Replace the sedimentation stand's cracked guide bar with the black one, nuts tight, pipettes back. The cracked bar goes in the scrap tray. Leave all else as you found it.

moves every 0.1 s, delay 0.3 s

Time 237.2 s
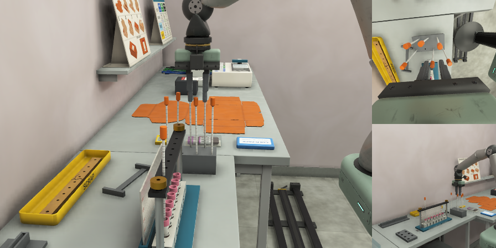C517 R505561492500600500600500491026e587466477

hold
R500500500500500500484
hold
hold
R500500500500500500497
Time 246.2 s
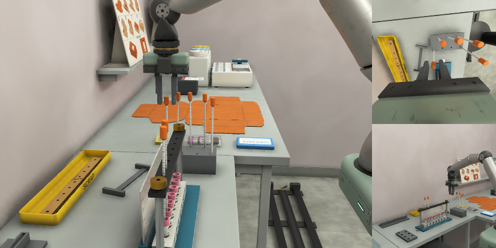C517 R485562494500600500600500491026e571475482

hold
R500500500
hold
R500498500
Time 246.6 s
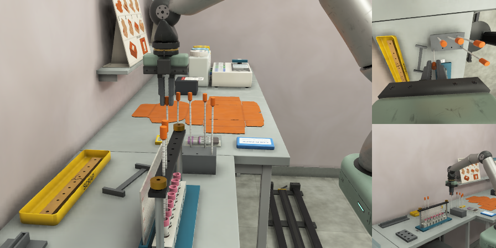C517 R485562494500600500600500491011e570475482

R500492500
R500483500
R500469500
R500457499
R502452495
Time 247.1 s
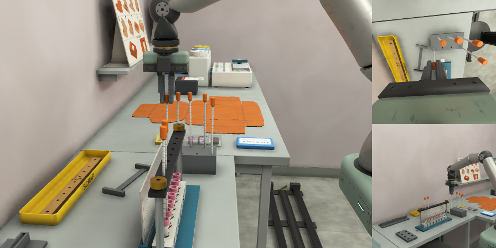C517 R485558494500600500600500491011e571475482

R505452489
R509455479
R512459470499500500500
R514462465
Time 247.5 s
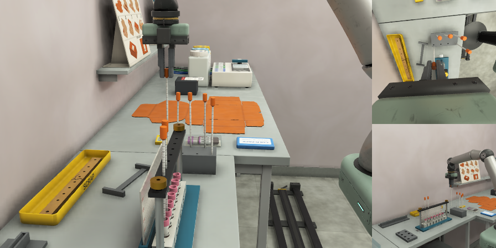C517 R486538492500600500600500491011e576472479

R514464463
R511471460
R506480456499500500500
R500490451
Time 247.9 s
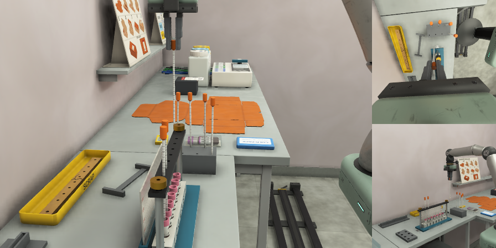C517 R492521477500600499600500491011e582467474

R496497447
R495501445
R495501445
R495500446
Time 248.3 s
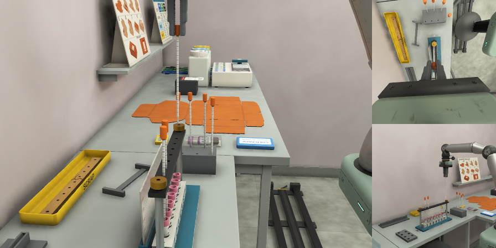C517 R493515456500600499600500491011e582467468

R495501448
R495501454
R496500462
R498500474
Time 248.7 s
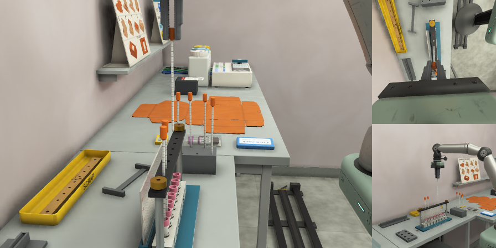C517 R491516432500600499600500491011e576470461

R499500484
R499500493
hold
hold
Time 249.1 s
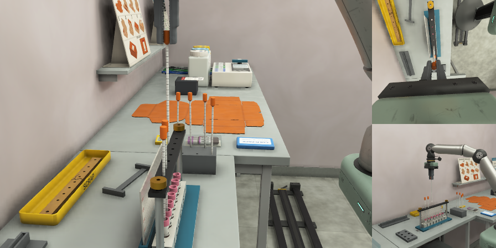C517 R490516420500600499600500491011e571473456

R501506501
R501512502
R501514502
R500514500
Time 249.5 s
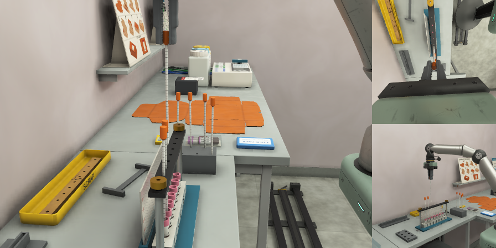C517 R490517419500600498600500491011e572473456

R500515500
R500519500
R500527500
R500536500
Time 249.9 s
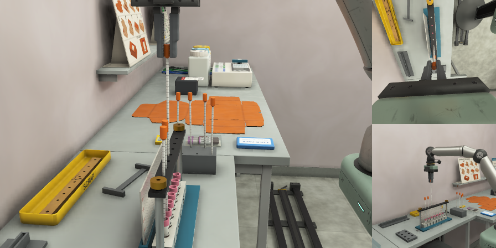C517 R490524419500600498600500491011e573473456

R500540501
R500541501
R500538500
R500533500
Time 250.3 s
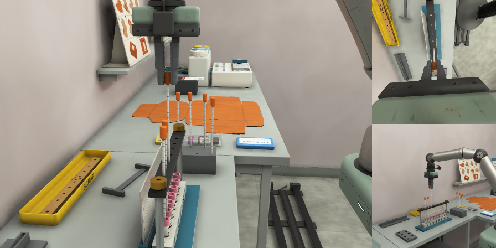C517 R490538420500600499600500491011e572473457

R500522500
R500513500
R500506500
hold
